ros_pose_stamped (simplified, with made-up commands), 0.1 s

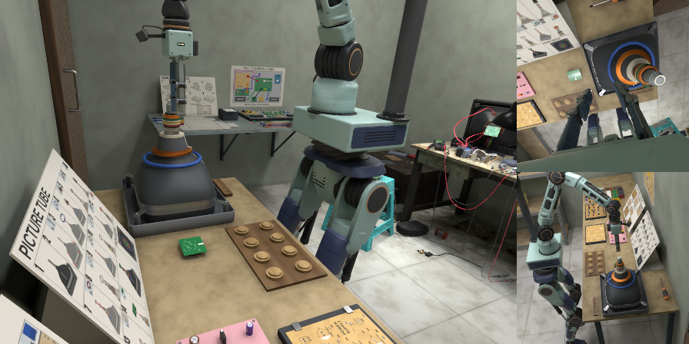R 475 -90 336, 0 0 -100, -4 -100 0, 52. Base. Camera 688 789 480, -44 -83 -34, -89 45 6
pose: {position: {x: 0.4749, y: -0.0904, z: 0.3364}, orientation: {x: -1.000, y: 0.018, z: 0.001, w: 0.000}}
gripper: {position: 0.0518}
base: {forward: 0.0000, left: 0.0000, turn_left: 0.000}

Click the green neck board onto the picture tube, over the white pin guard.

pose: {position: {x: 0.4769, y: -0.0504, z: 0.3044}, orientation: {x: -1.000, y: 0.018, z: 0.001, w: 0.000}}
gripper: {position: 0.0877}
base: {forward: -0.0001, left: 0.0000, turn_left: 0.000}
